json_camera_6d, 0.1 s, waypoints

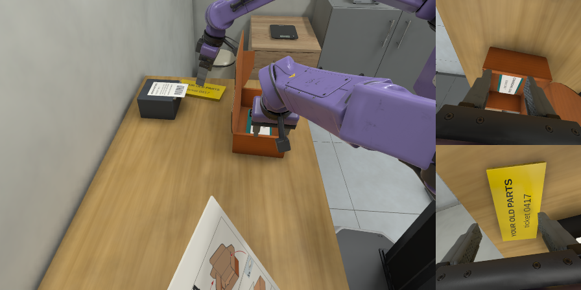R -47 -247 997, -25 66 71, -23 67 -70, 94. L 127 -34 701, 6 36 93, -99 -10 10, 55. Base. Camera 566, 0 -73 -69
{"right": {"position": [-0.047, -0.247, 0.997], "rotation": [0.941, 0.338, 0.018, -0.228, 0.673, -0.703], "gripper": 0.094}, "left": {"position": [0.127, -0.034, 0.701], "rotation": [-0.129, 0.927, -0.353, -0.990, -0.099, 0.102], "gripper": 0.055}, "base": [0.000, 0.000, 0.000]}

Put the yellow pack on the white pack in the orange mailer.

{"right": {"position": [-0.063, -0.232, 0.988], "rotation": [0.924, 0.382, -0.003, -0.276, 0.663, -0.696], "gripper": 0.094}, "left": {"position": [0.127, -0.034, 0.701], "rotation": [-0.130, 0.924, -0.359, -0.990, -0.099, 0.104], "gripper": 0.055}, "base": [0.000, 0.000, 0.000]}
